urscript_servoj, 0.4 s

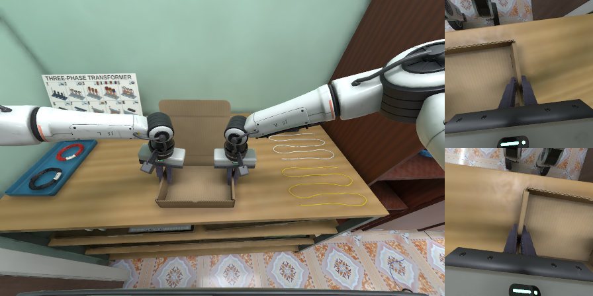R joints 102 10 -126 91 -76 56 -107, 447 -35 21, 1 2 -100, -1 100 2, 9. L joints 93 36 -112 102 -97 81 -113, 446 216 36, 0 22 -98, -1 98 22, 17. Torso joints 402. Base. Head 0 47. Camera 149 1 531, 68 0 -73, 0 -100 0
servoj([1.7863, 0.1666, -2.2015, 1.5861, -1.3262, 0.9697, -1.8741]) # right
rq_move(237) # right
servoj([1.6276, 0.6255, -1.9599, 1.7747, -1.6878, 1.4137, -1.9654]) # left
rq_move(222) # left
set_torso([0.402])
set_base([0.000, 0.000, 0.0000])
set_head([0.0014, 0.8215])

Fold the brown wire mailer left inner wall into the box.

servoj([1.7755, 0.1664, -2.2037, 1.5777, -1.3268, 0.9652, -1.8829]) # right
rq_move(241) # right
servoj([1.5988, 0.6352, -1.9610, 1.7604, -1.7012, 1.3729, -1.9815]) # left
rq_move(237) # left
set_base([0.000, 0.000, -0.0004])
set_head([0.0018, 0.8193])
